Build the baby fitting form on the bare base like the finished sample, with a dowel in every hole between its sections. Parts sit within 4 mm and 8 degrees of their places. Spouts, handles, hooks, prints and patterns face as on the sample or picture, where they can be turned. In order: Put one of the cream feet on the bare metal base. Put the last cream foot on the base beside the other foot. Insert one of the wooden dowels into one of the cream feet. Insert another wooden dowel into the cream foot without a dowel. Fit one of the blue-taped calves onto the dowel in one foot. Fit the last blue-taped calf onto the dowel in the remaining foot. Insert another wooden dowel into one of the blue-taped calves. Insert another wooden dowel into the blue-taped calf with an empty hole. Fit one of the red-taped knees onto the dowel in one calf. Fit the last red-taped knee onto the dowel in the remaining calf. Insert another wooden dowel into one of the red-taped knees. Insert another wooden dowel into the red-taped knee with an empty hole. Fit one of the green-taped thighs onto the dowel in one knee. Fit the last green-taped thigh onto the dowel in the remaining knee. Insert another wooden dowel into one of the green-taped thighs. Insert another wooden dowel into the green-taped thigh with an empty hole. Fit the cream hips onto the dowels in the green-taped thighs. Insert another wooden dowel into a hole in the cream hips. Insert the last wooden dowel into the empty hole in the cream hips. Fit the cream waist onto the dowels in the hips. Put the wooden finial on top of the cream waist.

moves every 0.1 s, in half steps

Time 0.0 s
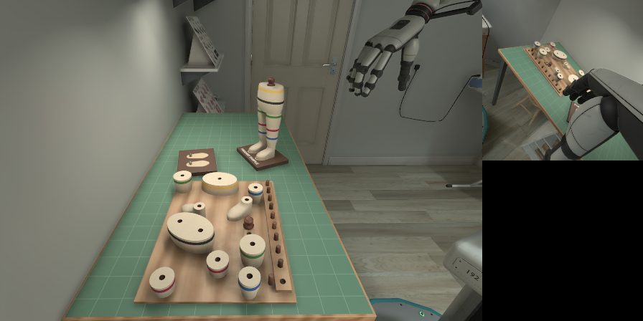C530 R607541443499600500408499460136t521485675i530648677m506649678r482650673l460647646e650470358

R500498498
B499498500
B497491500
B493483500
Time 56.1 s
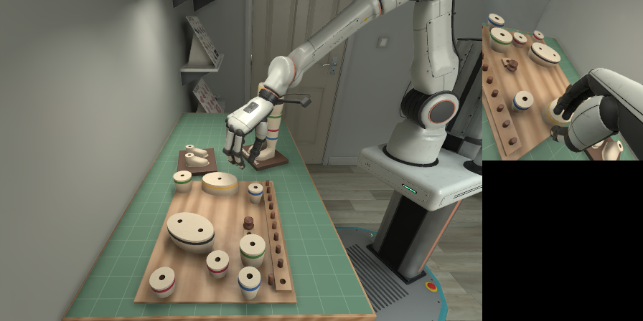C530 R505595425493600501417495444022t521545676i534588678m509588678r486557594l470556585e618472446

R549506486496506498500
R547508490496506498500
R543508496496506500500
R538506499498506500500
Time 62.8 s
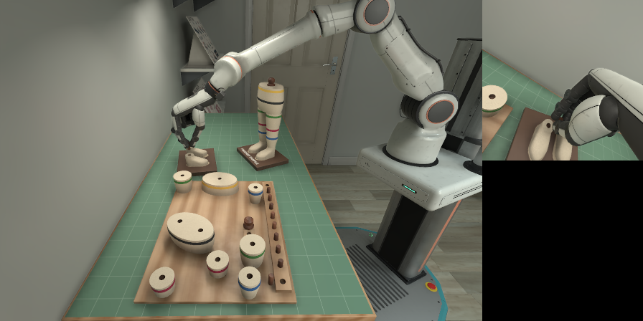C530 R454594456494600500400494506000t522556676i534573678m509577677r485561580l469559572e587492451

R505508492
R505506492
R505506494
R504508496
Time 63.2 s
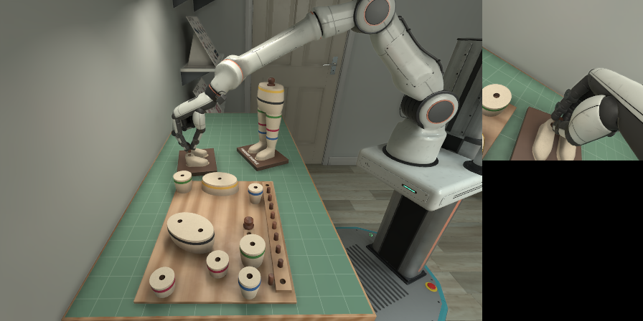C530 R454596454493600501400493506000t522556676i534573678m509577677r485561580l469559572e587492450

R504510498
R502510498
R502508500
R502510500
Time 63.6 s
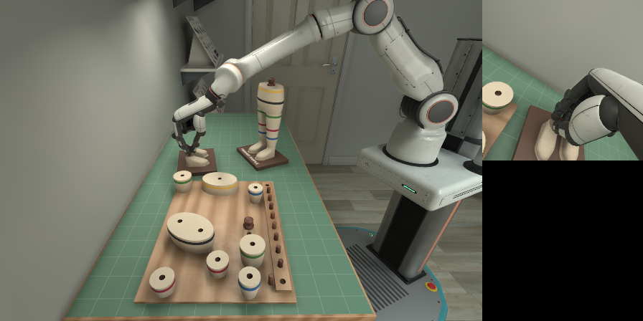C530 R454598454494600501400494506000t522556676i534573678m509577677r485561580l469559572e586493450

R504508500t499508498
R504504500
hold
hold
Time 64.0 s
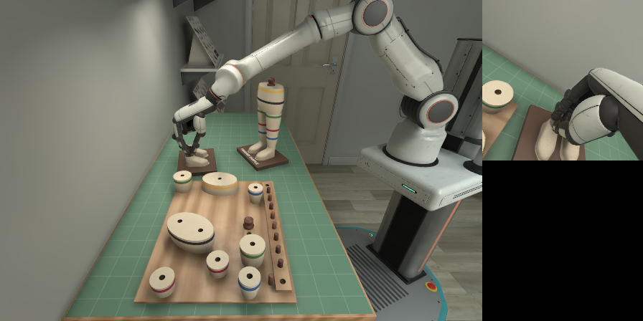C530 R454599454493600501400493506000t521556676i534573678m509577677r485561580l469559572e586493450

Rt499504499i500499500m500497499
R504502498500498500500t500500499i500499500m500499500
Rt500499500i500501500m500501500
Rt500498500i500502500m500502500
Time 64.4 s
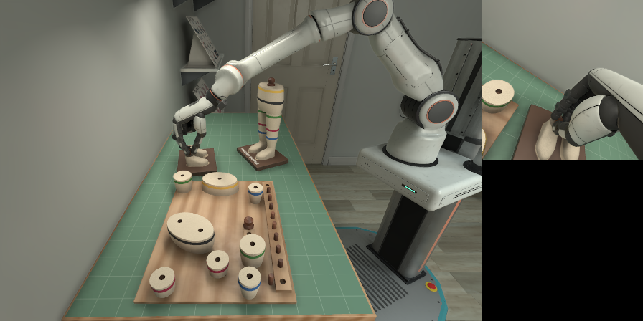C530 R455599454493600501400493505000t521554676i534574678m509578677r485561580l469559572e586493450

Rt500498500i500503500m500503500
R502494500t500497500i500503500m500503500
R502482500t500492500i501513501m500510500r500497504l501498503
R502470500i501516500m500511500r501496505l501496505
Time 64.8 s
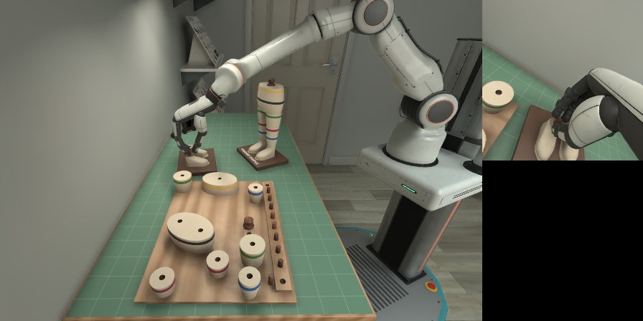C530 R455597454493600500400493505014t521549676i535583678m509585677r486559582l469558574e586493450

R508460497i499511499m500508500r500498509l501498508
R519460490500502500500i499502499m500501500r500499506l501499505
R540468476t500499500i499498500
R562482463500504500500m500498501r500500503l501500502
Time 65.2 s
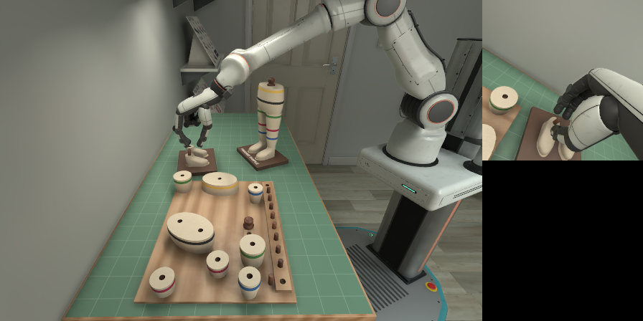C530 R461590451493600500400493506022t521546676i534589678m509589677r486557589l469556580e592488449

R578492455500508500500r500500503l500500502
R585498449500510498500r500500503l500500503
R581502451500514498500r500500503
R574504456500516498500l501500502
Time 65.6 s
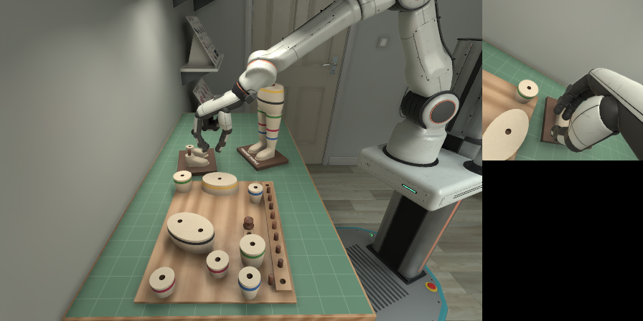C530 R478590440492600501402492515022t521545676i534588678m509588678r486557593l469556584e605478444

R570506456500518498500
R572508456498522498500
R576510455498524496500
R581512453500528498500
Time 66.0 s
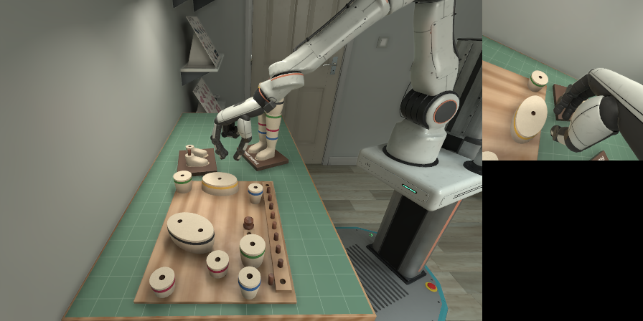C530 R494592430493600502406493532022t521545676i534588678m509588678r486558594l470556584e615474440

R583512449500530498500
R587514448500526498500
R587516450500522496500
R583518453500518496500
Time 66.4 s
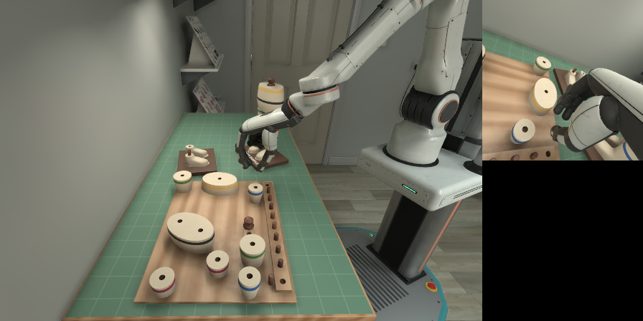C530 R512595419493600503414492550022t521545676i534588678m509588678r486558594l470556584e624471436

R572516458500514496500
R555516469498510498500
R534512481498506498500
R519508492
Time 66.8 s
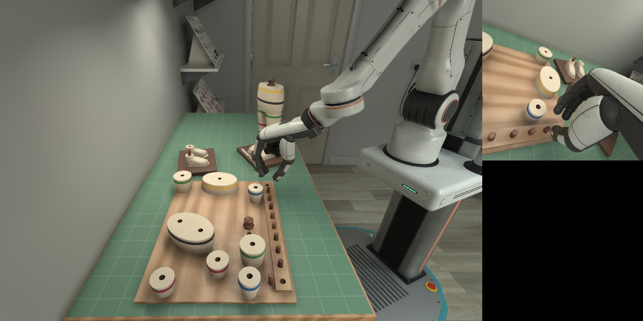C530 R523598413493600504417492556022t521545676i534588678m509588678r486558594l470556584e627470434

hold
R500498500500500498500
hold
hold
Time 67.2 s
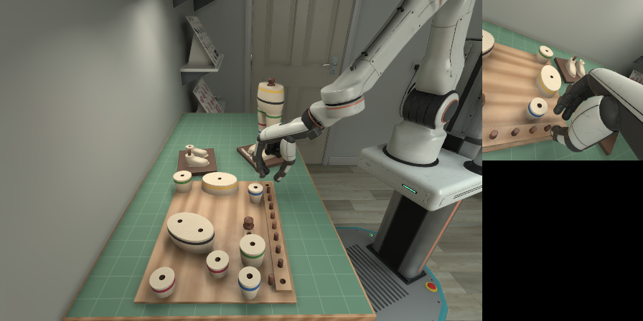C530 R523598413494600504417493556022t521545676i534588678m509588678r486558594l470556584e627470434

R502512502t500502500i500498500m500498499
R500526502i500499500
R500540500t501506499i499498500m500496499r500500497l500500497
R500548500t500499500i499500500m500500501r500499500l501500500
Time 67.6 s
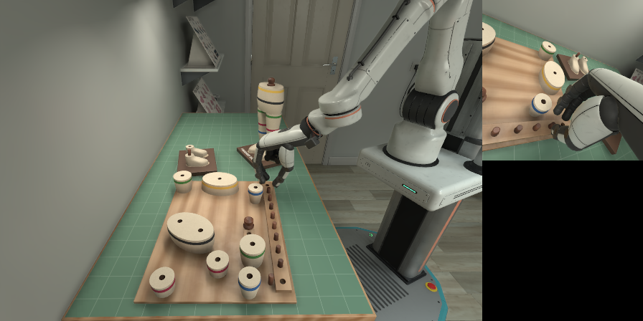C530 R523605413495600504417493556016t522549676i533587678m509585677r486558592l470556583e624472432

R502544500t500503500i500498500m500499500r500500499l501500500
R502530500t500498501i501499500m500501500r500500502l500500502
R502514500l500500501
hold
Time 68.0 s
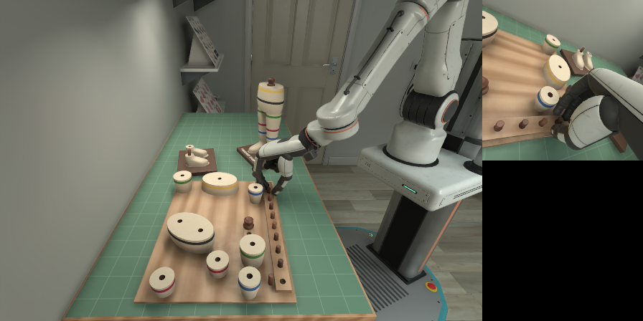C530 R523611412494600504417493556017t522547677i534585678m509586678r486557594l470555585e619474430

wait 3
R500498504t500505500i500496500m500496500
hold
Rt500505500i500495500m500496500
R502498502t500500499i500495500m500496500
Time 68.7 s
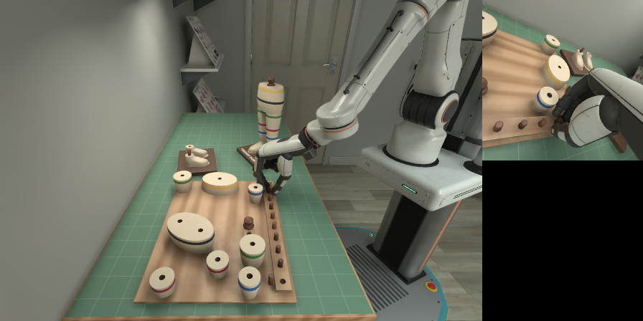C530 R523611413494600504417493556011t521550677i534582678m509582678r486557594l470555585e619474430

Rt500500499i500495500m500496500
Ri500495500m500495500
Ri500495500m500495500
Rm500495500
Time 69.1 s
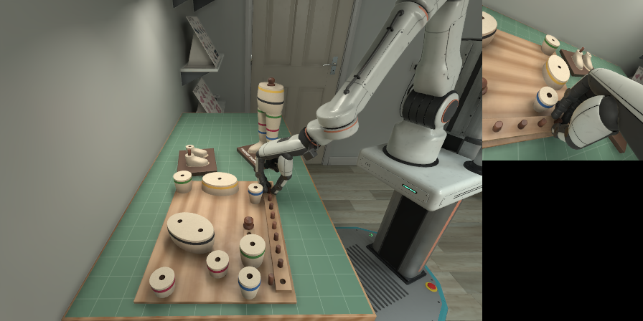C530 R523611413494600504417493556005t521550676i534575678m509577678r486557594l470555585e619473430

Rt500503500i499499500m500500499
Rt501507499i499498499m500499499r500500497l500500498
Rt501511497i498496498m500498498r500500496l501500496
R500496502i499496498m500497499r500500496l501501496
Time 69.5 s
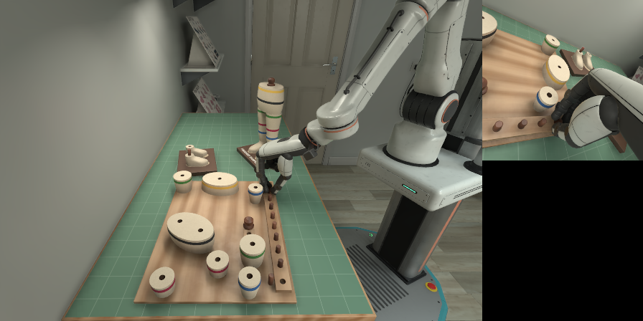C530 R523611413494600504417493556002t521551677i533574678m509575677r486557591l470556583e619473430

R500482500t501511497i499496499m500496499r500500496l501501496
R496468504r500500496l501501496
R480462518t501505499i499497499m500497499r500501496
R461464535500498498500r500501496l500501497
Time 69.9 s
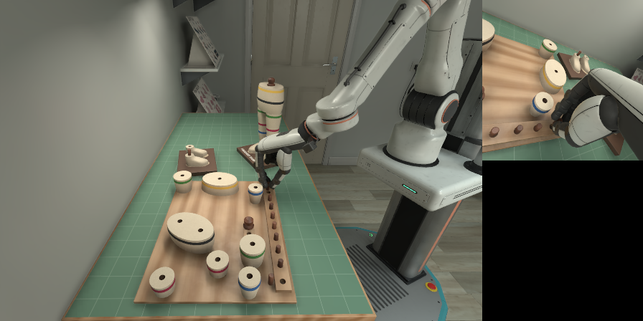C530 R521605414494600504417493556000t521554676i533574678m509575678r486557586l470557578e622472432

R439462551500496498500r500501496l500501497
R426464564500494500500r499501496l500501497
R419468569500488502500t501507498i499496499r499501497l500501497
R419472571500484502500t501508497m499496498r499501497
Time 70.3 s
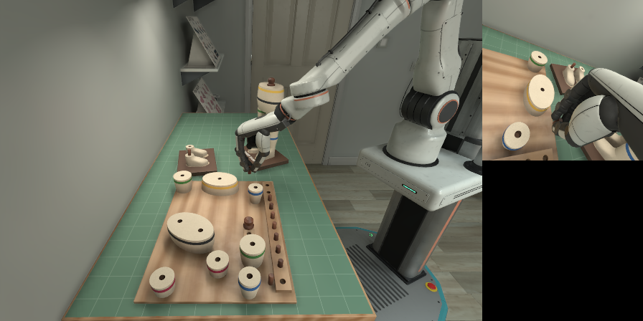C530 R506598427496600503414495551000t521553676i533574678m509575678r486559582l469558574e618473436

R417474571500482502500i499495498r500502498l500501498
R417476571502478502500t501509498m499495498
R426478566502476504500i499495498r500502499
R433482558500476504500
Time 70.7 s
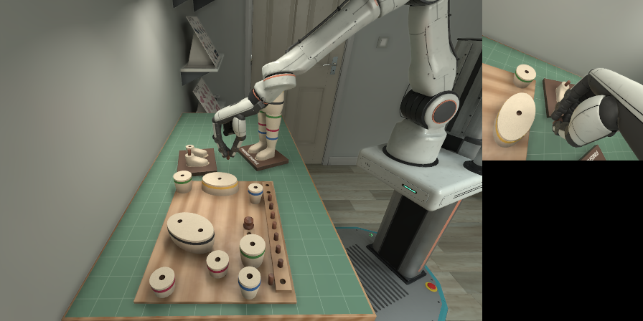C530 R488594442496600502407495536000t521554676i534574678m508574677r486560580l469559572e611475442

R437484557500478504500
R441486551500482504500
R443488549502482504500
R443490551502482502500
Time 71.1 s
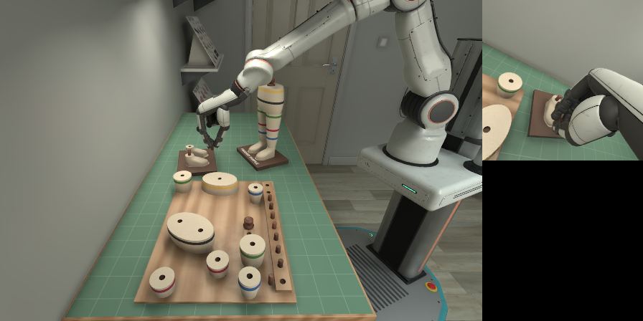C530 R474591453495600501402494521000t521555676i534574678m508574677r486561580l469559572e603480447

R437492555500484502500
R431496558500484502500
R431502558500486502500
R435508556500490502500
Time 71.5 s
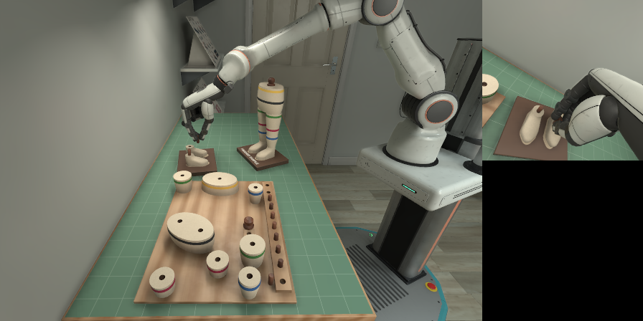C530 R459590466495600501401495509000t521555676i534574678m508574677r486561580l469559572e591489454

R452512544500494502500
R470514525500496504500
R487508509
hold
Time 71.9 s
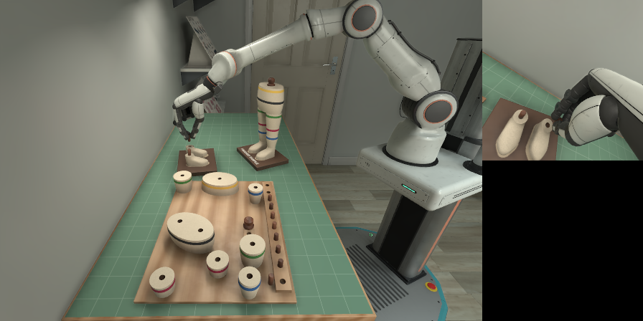C530 R451593473494600500400494505000t521555676i534574678m508574677r486561580l469559572e584496458

Rt501506498m500497499
Rt501505498i499496499m500498499
hold
Rl500500501
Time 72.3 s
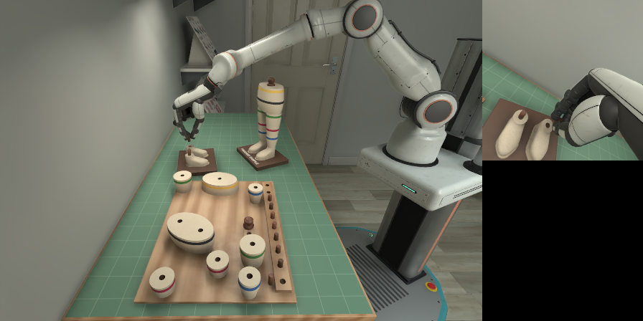C530 R451593473493600500400493505000t521554676i534574678m508574677r486561580l469559572e584496458

R504498496
hold
hold
hold
R502500498
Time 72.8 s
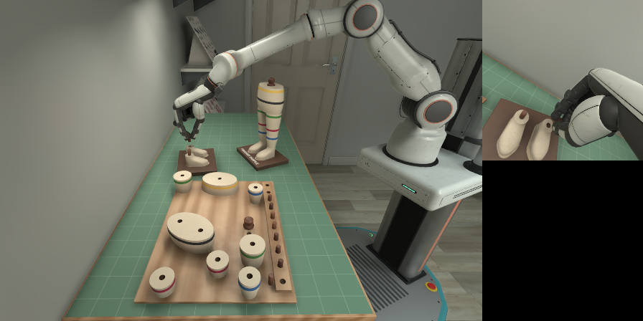C530 R451593472493600501400493505000t521554676i534574678m508574677r486561580l468559573e585495457

R502504496
R505508494
R505508492
R503506494
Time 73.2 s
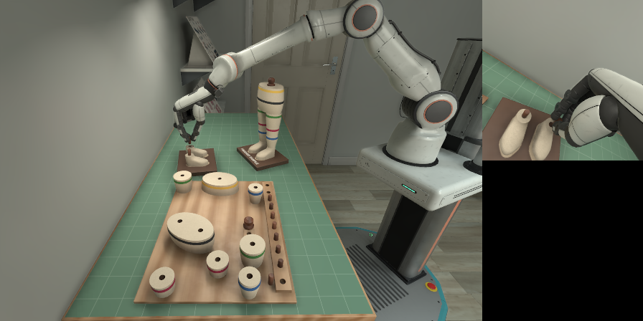C530 R452595471493600501400493505000t521554676i534574678m508574677r486561580l468559573e584496457

R502508496
R502508498
R502508498
R502508498
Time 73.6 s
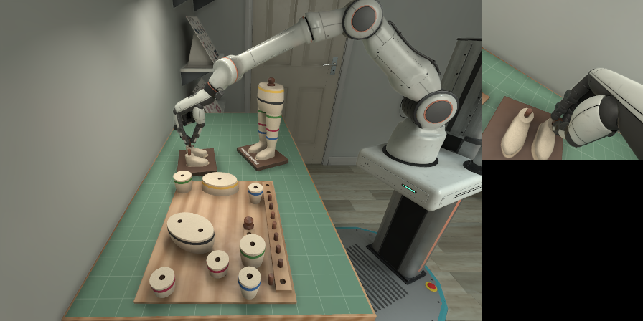C530 R451597471494600501400493505000t521554676i534574678m508574677r486561580l468559573e584496457

R504510498
R504508498
hold
Rt501506498i498496498m500497499l501500500
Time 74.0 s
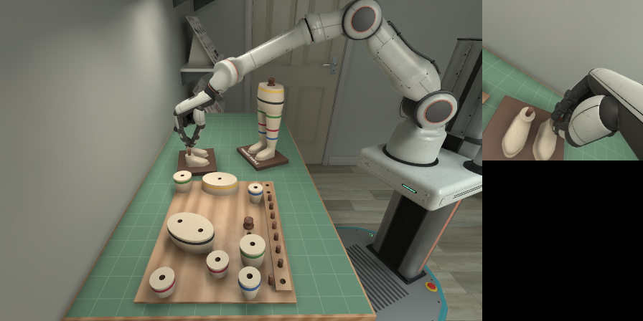C530 R452599471493600501400493505000t521555676i534574678m508574677r486561580l468559573e583496457

Rt501507498i498495498
R504504500t501508498
Rt501507498i499496499m500498499
Rt500501499i500503499m501504499r500498503l501499502
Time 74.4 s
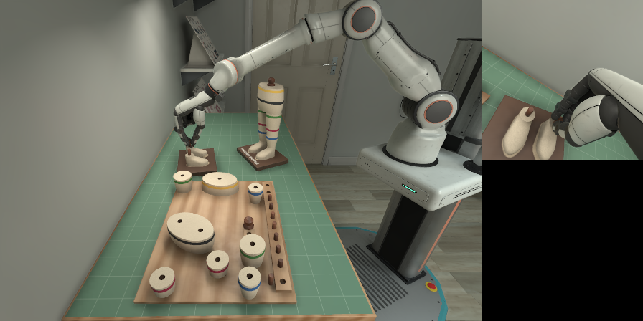C530 R452599471493600501400493505000t521555676i534574678m508574677r486561580l469559573e583497457

Rt500492500i500511501m501512500r500497509l501498506
Rt500488501i501516501m500514501l501498507
Ri500513501m500514502
R502494500i500507499m500507501r500500503
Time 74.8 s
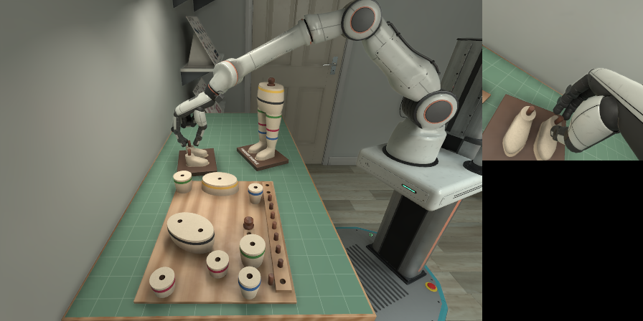C530 R452599471494600500400494505024t521544676i534590679m509590678r486558589l469557580e583497457

R502490500i499502499m500502500r500500503l500500502
R502486498i500500499r500500503l500500502
R502478498r500500503l500500502
R502466498l500500502
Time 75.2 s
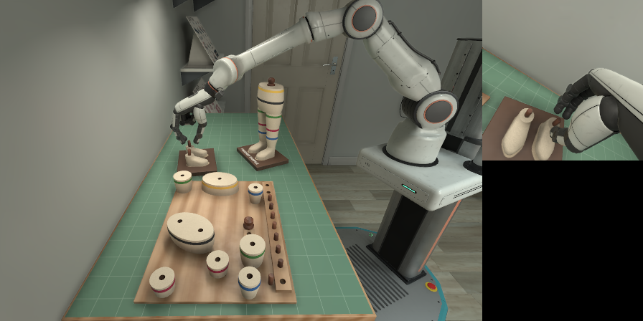C530 R452596471493600500400493505026t521543677i534590678m509590678r486558592l469557582e584496457

R502460500r500499502
R504466500l501499501
R504478500l501499501
R502488500
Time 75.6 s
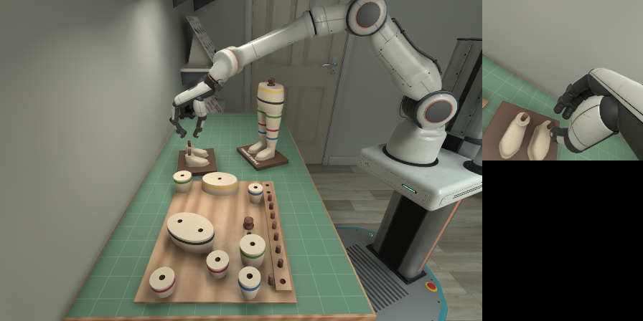C530 R452590471493600501400493505026t521543677i534590678m509590678r486557594l470556584e586494457

Rl500499501
hold
hold
R513496487t500495500i500505500m500505500
R527492472500502500500t500490500i500510500m500510500
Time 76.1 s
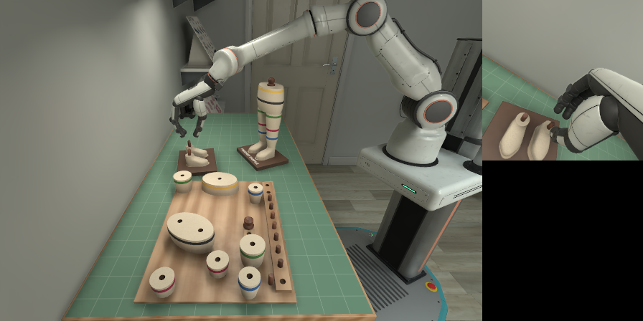C530 R453590470494600500400494505028t521542677i534591678m509591678r486557594l469555584e586493456

R545492450500504500500t500485500i500515500m500515500
R560496435500506500500
R569500424500508498500
R571500420500510498500
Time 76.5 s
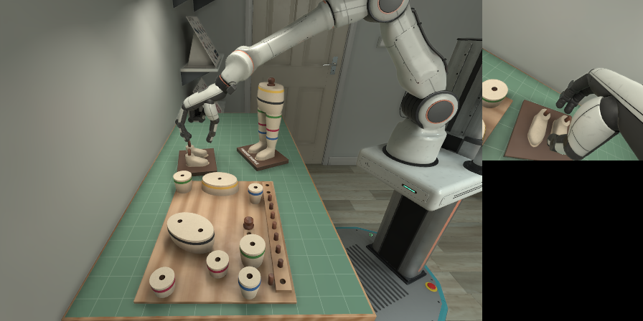C530 R464589457493600501401493510057t521528677i534606678m509606678r486557594l469555584e596484450

R571504420500512498500
R571506422498512496500
R571508422498514496500
R569508424500516496500
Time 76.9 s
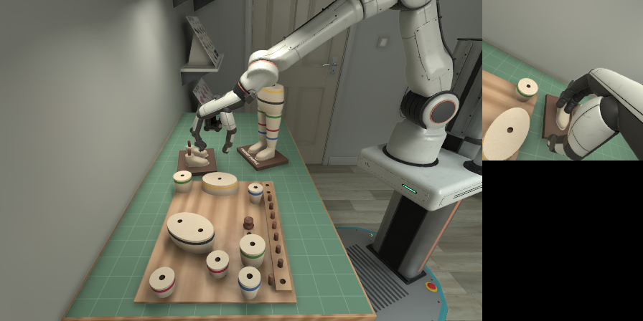C530 R479591439494600501402494520058t521527677i534606678m509606678r486557594l469555584e607477443

R571508422500516496500
R573510420498514496500
R574510418498512498500
R573510420500510498500
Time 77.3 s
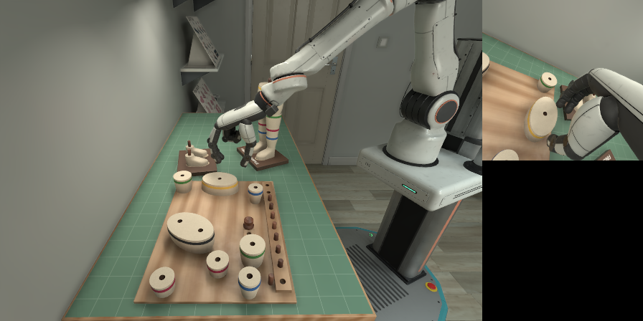C530 R495593422495600501405495531058t521527677i534606678m509606678r486557594l469555584e616474437

R571512422500508496500
R567510428498506496500
R551508444498504496500
R535506465
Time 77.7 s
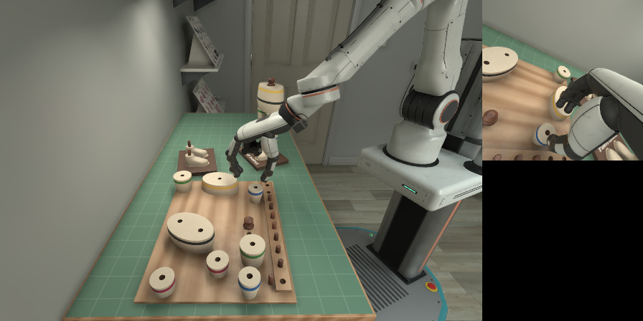C530 R508595406495600501407495535058t521527677i534606678m509606678r486557594l469555584e621472433

R520504482500502498500
hold
hold
hold
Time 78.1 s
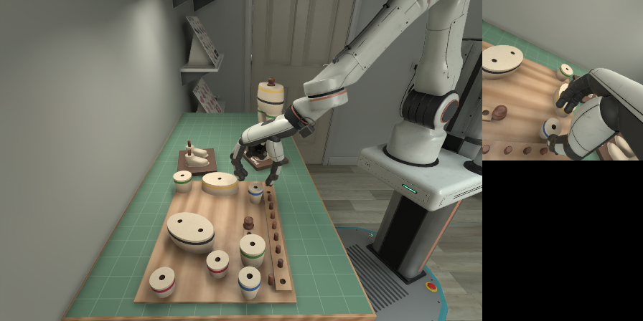C530 R511595404496600502407495536058t521527677i534606678m509606678r486557594l469555584e622472433

hold
hold
hold
R500498502
hold
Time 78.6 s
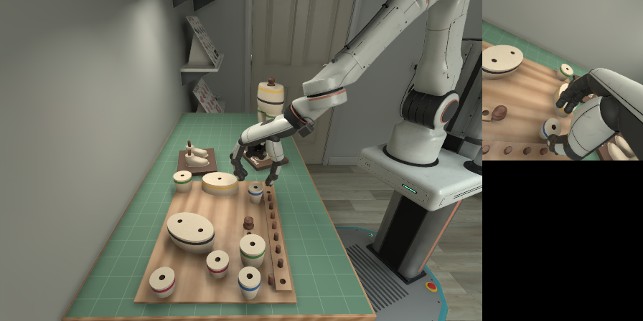C530 R511595404496600502407496536058t521527677i534606678m509606678r486557594l469555584e622472433

R502498502
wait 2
R504506502
R506516505
R505530507
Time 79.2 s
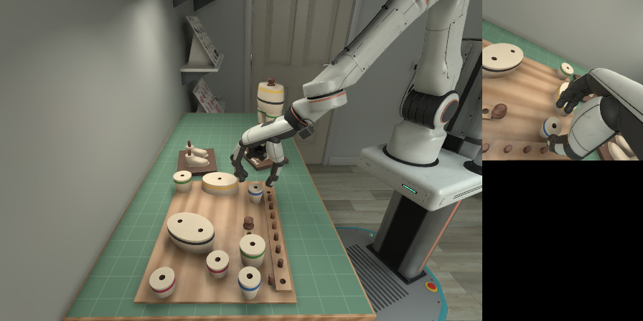C530 R511597404496600502407496536058t521527677i534606678m509606678r486557594l469555584e621472432

R506540505
R504538502
R502526502
R502512502
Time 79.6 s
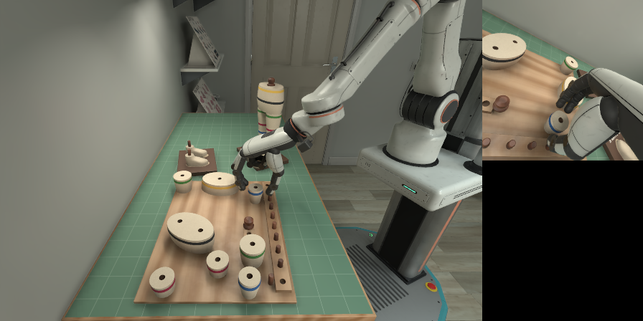C530 R512605405496600502407496536058t521527677i534606678m509606678r486557594l469555584e617474430

R502504502
hold
hold
Rt500504500i500499500m500498500
Rt500507500i500496500m500495500
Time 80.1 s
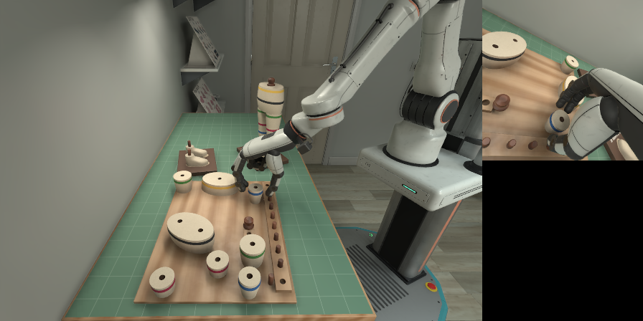C530 R512606405496600502407496536055t521529677i534605678m509605678r486557594l469555584e617474430

hold
Rt500505500i500496500m500495500
Rt500504500i500496500m500495500
Rt500504500i500496500m500495500
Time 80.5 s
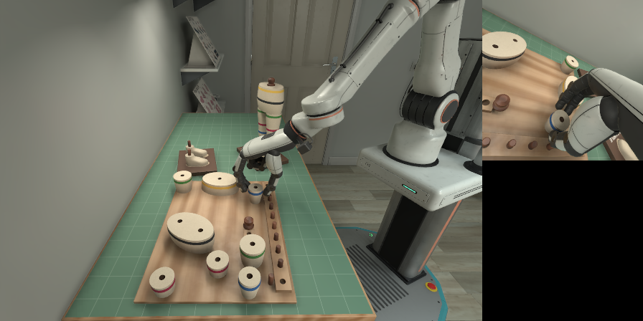C530 R512606405496600502407496536042t522536677i534600678m509598678r486557594l469555584e617474430

Rt500504500i500496500m500495500
Rt500504500i500496500m500495500
Rt500499500i500496501m500500499
R502496502i500496500m500501499
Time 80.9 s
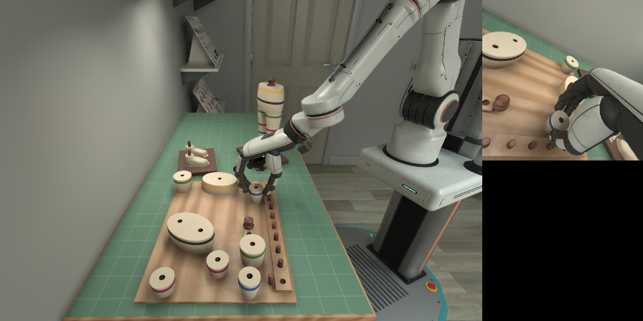C530 R512605405496600502407496536039t522536677i534595678m509596678r486557594l469555584e617474430

R500484504t500502499i499500500m500499499
R493470509t500510498i499499499m500495499r500500499l501500499
R476454524498498500500t501515497i499496499m500493499r500500496l501501496
R456442540t501514497m500493498
